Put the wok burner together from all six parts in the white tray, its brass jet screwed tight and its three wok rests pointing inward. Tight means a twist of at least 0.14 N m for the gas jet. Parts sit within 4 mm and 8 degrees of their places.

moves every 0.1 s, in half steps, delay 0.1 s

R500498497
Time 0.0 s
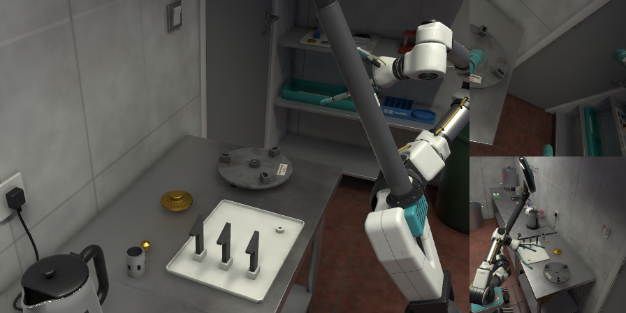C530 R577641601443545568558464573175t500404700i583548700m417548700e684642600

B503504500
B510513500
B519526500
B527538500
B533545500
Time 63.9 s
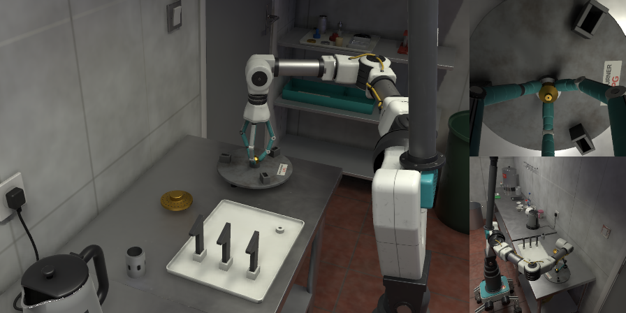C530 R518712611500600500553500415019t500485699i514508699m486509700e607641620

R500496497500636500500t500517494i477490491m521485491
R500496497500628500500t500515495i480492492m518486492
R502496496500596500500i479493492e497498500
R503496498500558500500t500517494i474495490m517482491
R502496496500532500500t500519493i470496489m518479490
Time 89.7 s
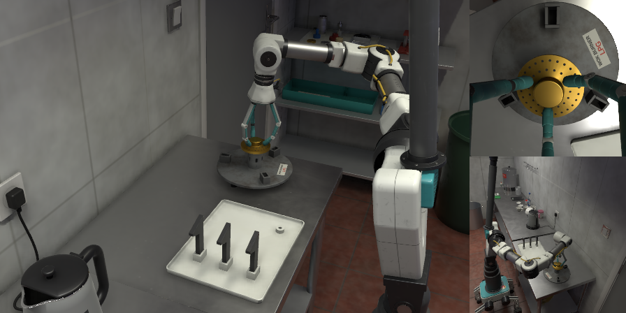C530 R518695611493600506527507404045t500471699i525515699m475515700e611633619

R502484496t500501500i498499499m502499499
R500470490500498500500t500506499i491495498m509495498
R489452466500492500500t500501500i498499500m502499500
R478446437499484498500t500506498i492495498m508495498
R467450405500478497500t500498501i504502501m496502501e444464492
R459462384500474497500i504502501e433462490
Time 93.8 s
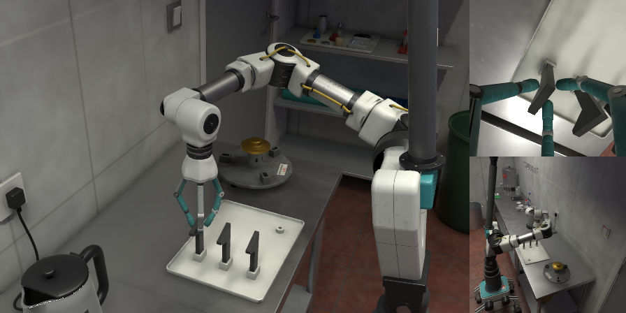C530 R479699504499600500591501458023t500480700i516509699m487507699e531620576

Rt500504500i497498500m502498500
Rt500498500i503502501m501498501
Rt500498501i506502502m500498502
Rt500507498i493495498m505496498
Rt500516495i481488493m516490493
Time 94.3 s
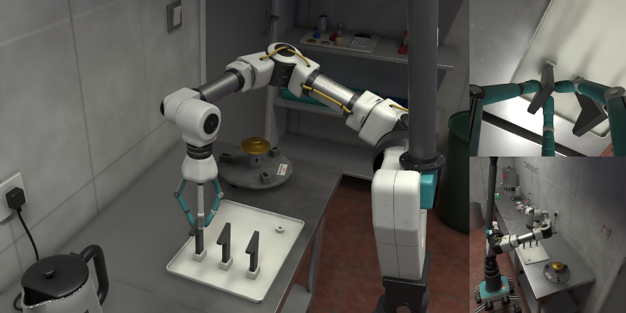C530 R479698504499600499591501458016t500483700i513508699m491506700e531620576

Rt500523491i473484487m524485486
R502496499t500522491i481486490m520484488
R502490499t500523492i482485491m520484489
R502480499t500522492m519483489
R502466496
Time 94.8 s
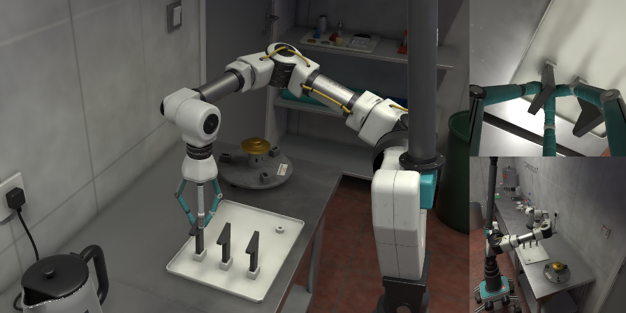C530 R479698504499600500591501458005t500486698i505505697m496505697e531620577

R502458496
R502458496i483484490m518482489
R500466497
R500478497
R500488497m517481490
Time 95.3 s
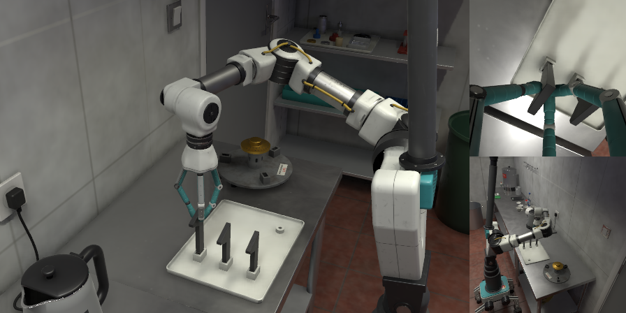C530 R479691504499600499591501458005t500486699i505505697m496505697e532616576

hold
Ri479486489m521485489
hold
R502494499500498500500
R502488506500494500500
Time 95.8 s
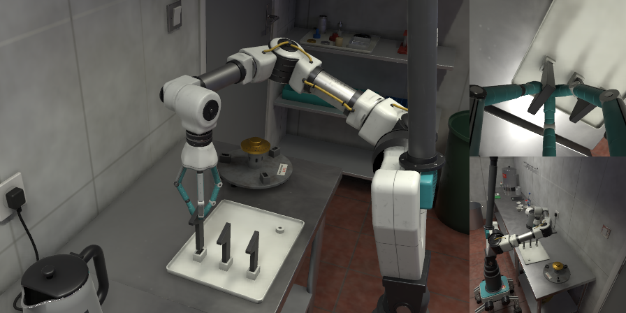C530 R479690504499600499591501458005t500486698i504505697m496505698e532616576

R504478519500488500500
R509470546501478502500
R512464570501466502500
R515466591500458500500
R516470600502454499500
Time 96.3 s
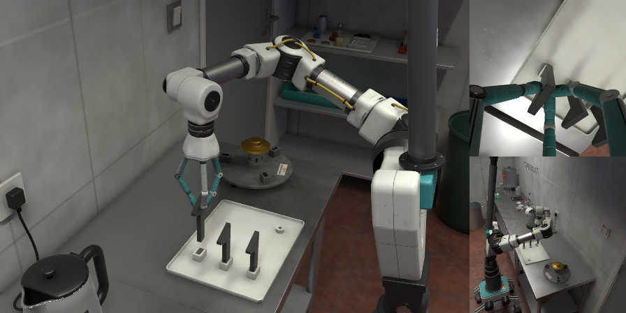C530 R480686513499600499596501472005t500486698i504505697m496505698e539616584

R517476604502454499500
R517480604503454500500e560510560
R517482604500454500500e559510556
R517484604502452499500
R517484604502452499500
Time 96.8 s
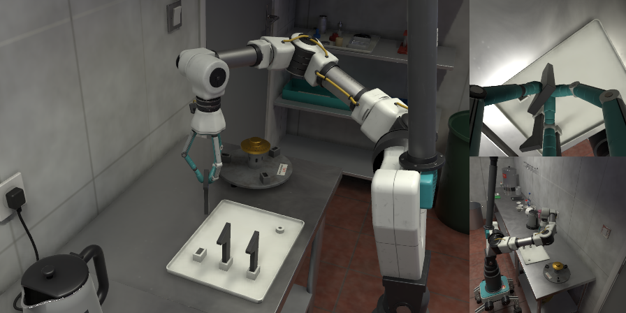C530 R484682536499600499600501507005t500486698i504505697m496505698e552618597

R514486604501452502500
R516486605501454502500
R516486605501454502500
R517488604503454500500
R517488604503452500500
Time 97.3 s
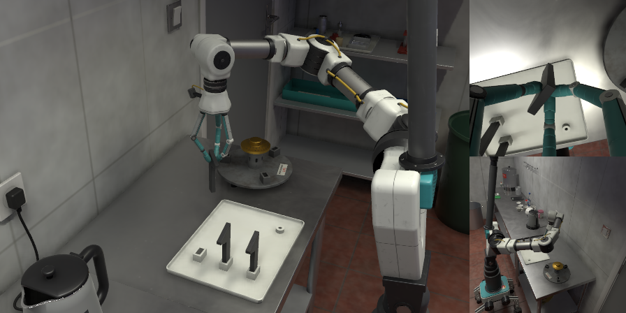C530 R487679560499600499591502542005t500486698i504505697m496505698e564623606

R517488604502452499500e550514528
R516488605500452500500e548512524
R516490605501454502500e549512523
R516492605501454502500e543516521
R517494604503452500500e537514517
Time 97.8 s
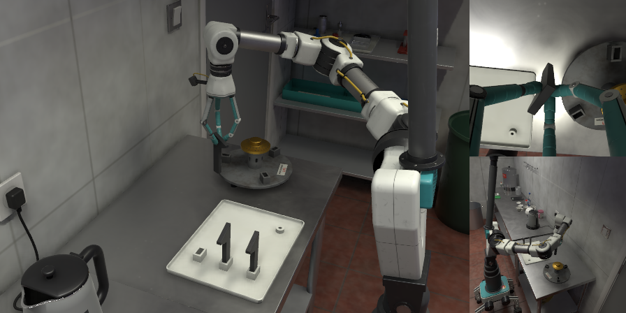C530 R490678584499600499571502571005t500486698i504505697m496505698e575626612

R516494605502452499500e532512513
R517496604500452500500e531510512
R517500604501454502500
R515510598501456502500
R513518585503460500500
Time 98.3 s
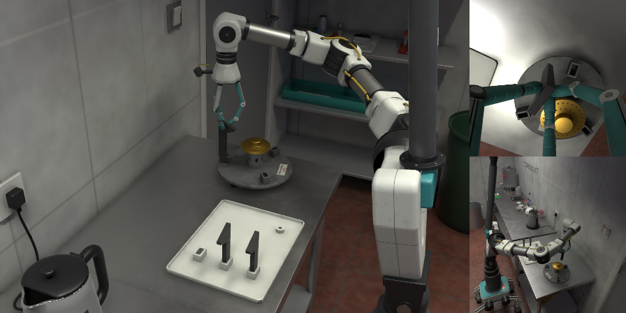C530 R494678607499600498541502591005t500486698i504505697m496505698e582628615

R510522557502470499500
R507520532501480502500
R503510510501490502500
hold
hold
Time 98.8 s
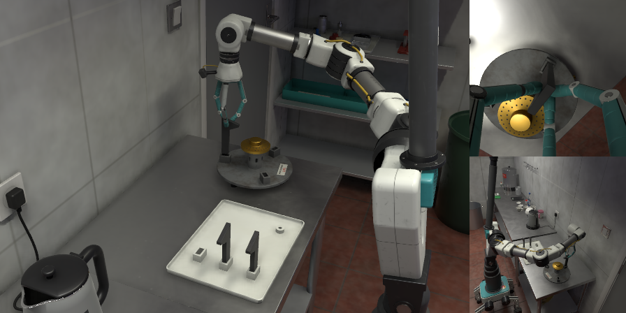C530 R495683618499600498524502597005t500486698i504505697m496505698e584630615

hold
hold
R502498496
R502500496
R502506496
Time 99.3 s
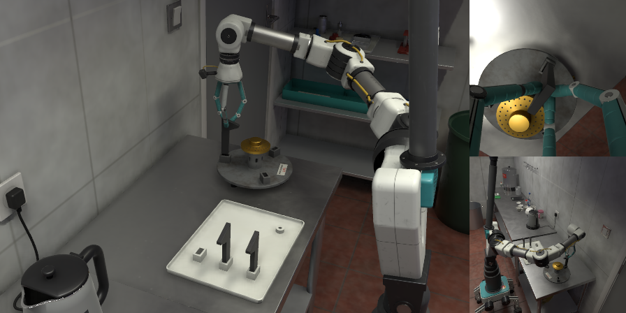C530 R495684618499600499524501597005t500486698i504505697m496505698e584630616

R502508496
R502510496
R502508496
R500502497498502501500
R500498497
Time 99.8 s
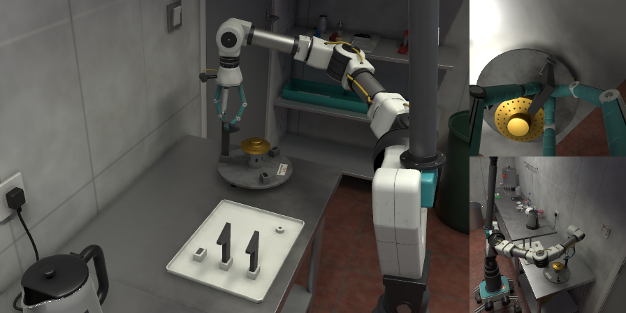C530 R495686618499600499524502597005t500486698i504505697m496505698e584632616

hold
R502496496500500500500
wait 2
R502506496
R502518496
R502522499
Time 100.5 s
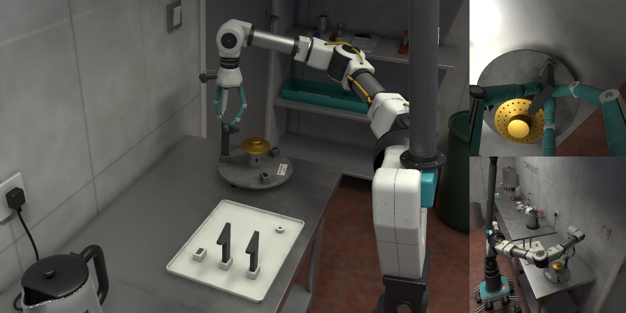C530 R495688617499600498525502597005t500486698i504505697m496505698e585632616

R502520499t500516494i484489492m516488492
R500510497t500506499i495496498m505496498
R502504496t500499500i501500500m499500500
Rt500499500i501501500m499501500
Rt500499500i501501500m499501500
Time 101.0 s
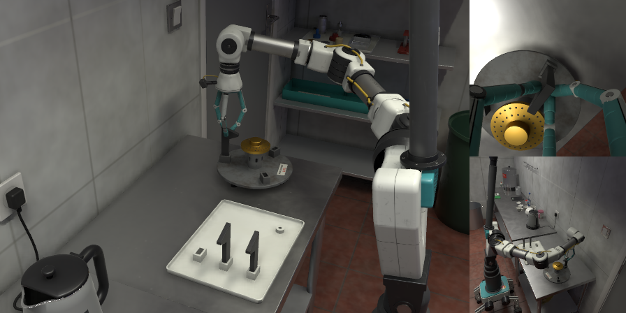C530 R495691618498600498525502597009t500484699i506506698m495506698e585634616

Rt500498500i502501500m498501500
Rt500495500i507503500m493503500
Rt500494500i510503501m489504501
Rt500497500m491503501
Rt500501500i505501501m495501501
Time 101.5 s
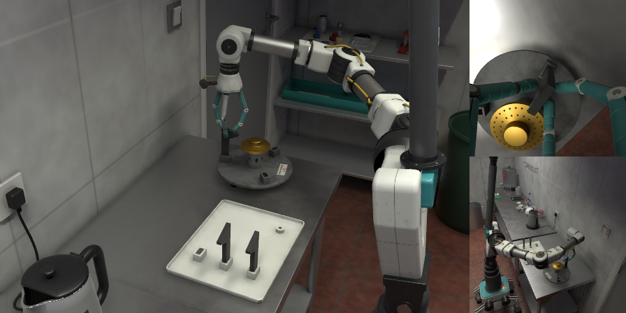C530 R495691618499600498525502597027t500478699i515510699m485511699e585634616

hold
hold
Rm499500500
hold
hold
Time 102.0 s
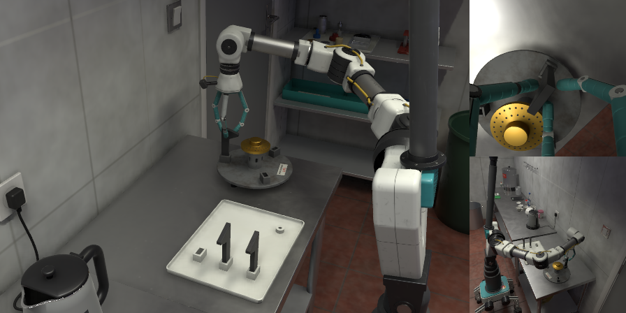C530 R495691618499600498525502597028t500480699i517510699m482511699e585634616

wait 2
R500482497t500493500i506503500m494503500
R501464492500498500500
R503442473498492501500i505503500
R508430450497484502500
R513438416494474505500
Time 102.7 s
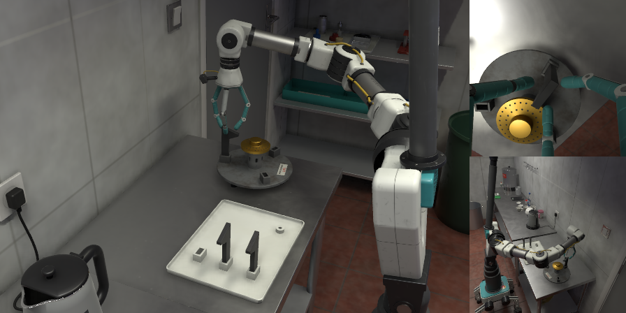C530 R496684614498600497521503598041t500473699i523514699m477514699e585631616

R517452388492466506500e510486500
R519468371490460507500
R520476366489460508500
R520482366489460508500
R520486366489460508500
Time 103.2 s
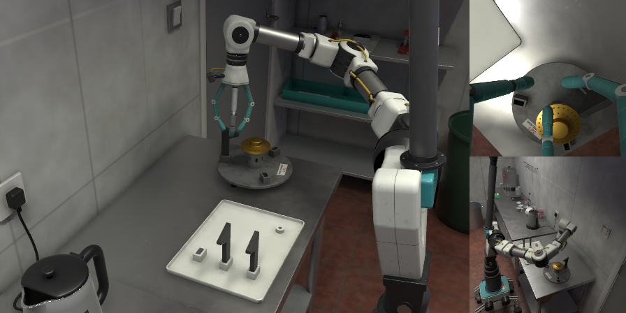C530 R499676588494599490493510599041t500473699i523514699m477514699e586630616

R520488366489460508500
R520490366488460511500
R520490366488460511500e489504498
R520492366490460513500e485500496
R519492364491460514500e474498492
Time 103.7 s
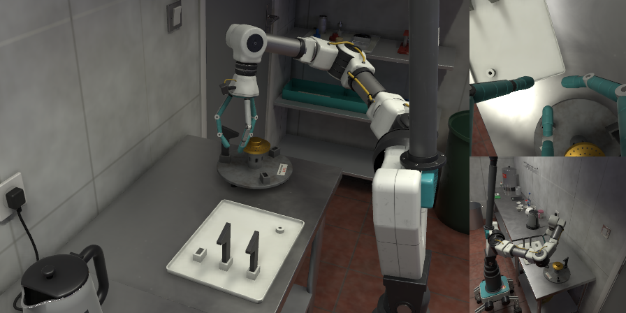C530 R503675558490598481462515591041t500473699i523514699m477514699e583630615

R519496364491460514500e471500491
R519498364491460514500
R520500366491462514500
R520502366492462516500
R520506366492462516500
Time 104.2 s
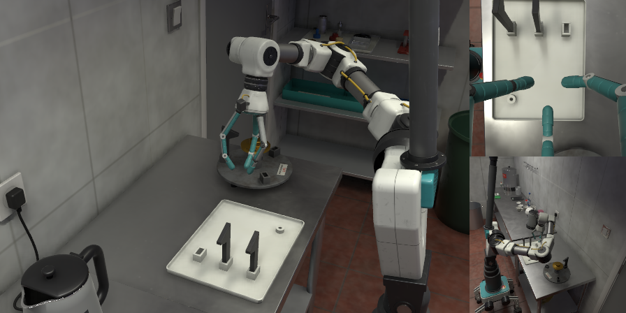C530 R506674529487595472436513575041t500473699i523514699m477514699e573629612

R520510366493462518500e443506477
R519516367491462519500e443504473
R518526370493462520500
R518536377493464520500
R517548398493468518500
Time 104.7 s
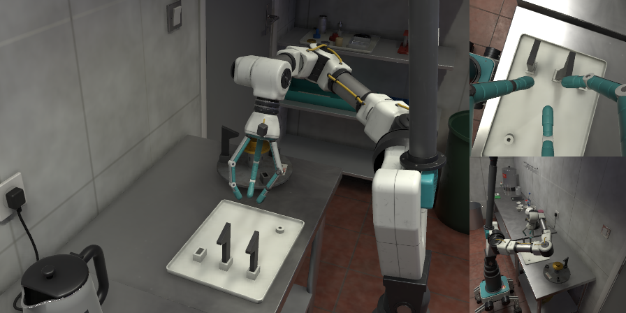C530 R510679500483591463416506553041t500473699i523514699m477514699e558630605

R513554423495474514500
R508546454497482510500
R505532476498490507500
R503516490
hold
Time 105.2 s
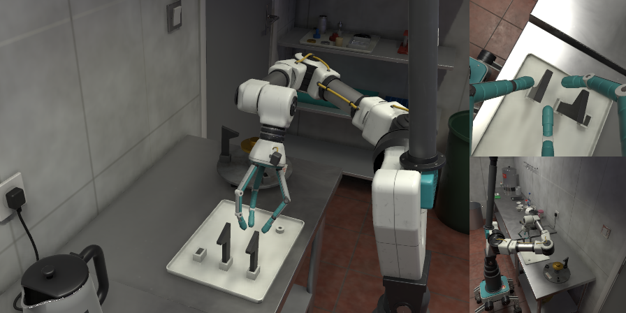C530 R511688489481589459409500542041t500473699i523514699m477514699e552635602

hold
hold
R502510499
R500524500t500502500i499499500m502499500
R500542500t500504500i497498500m504498500e506520505
R499550498
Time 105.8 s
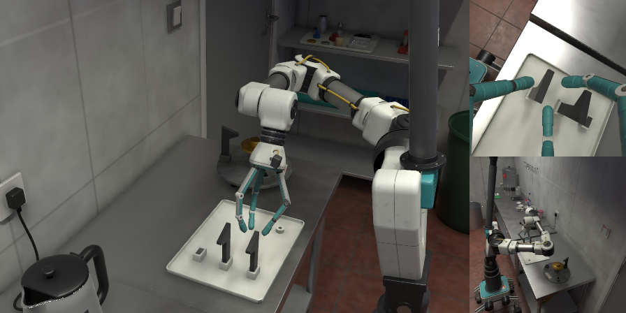C530 R511691489481589459409500542040t500474699i523513699m477513699e553637603

R500544497t500504500i497498500m504498500
R500532497t500499500i500499500m501499500
Rt500505499i493496498m508495498
Rt500501500i499499500m501499500
Rt500503499i496498499m505497499
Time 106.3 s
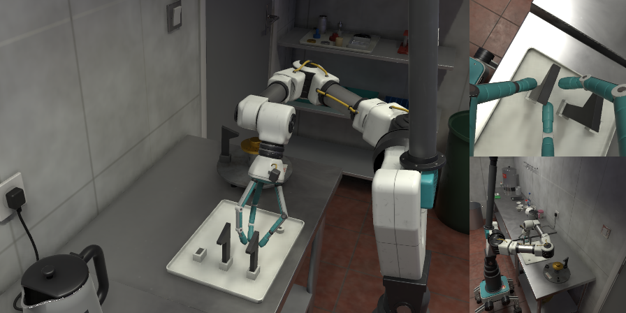C530 R511698489481589458409500542026t500480699i517510698m485509698e553640603

Rt500509497i488493496m512493496
Rt500503501i498499501m502499501
Rt500506502i497498502m500500502
Rt500498501i502501502m499500501
Rt500506497i489493496m511492495
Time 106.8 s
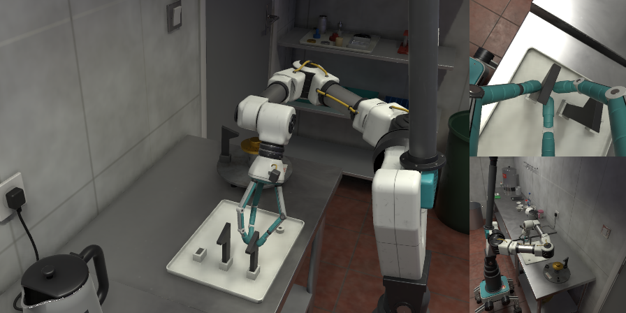C530 R511698489481589458409500542016t500485700i512508699m489508699e553640603

Rt500514493i480488490m521487490
Rt500518492i479487489m522487489
R502492496t500521492i484488492m518487491
R502482496t500520493i485487493m517486492
R500468497m517485492
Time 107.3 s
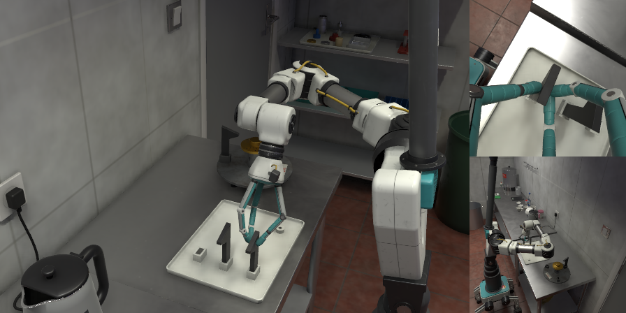C530 R511698489481589459409500542006t500486697i505505696m496505696e553640603

R500458497i485486492
R502458499
R502466499i485486492m516484491
R502478499
R500488497
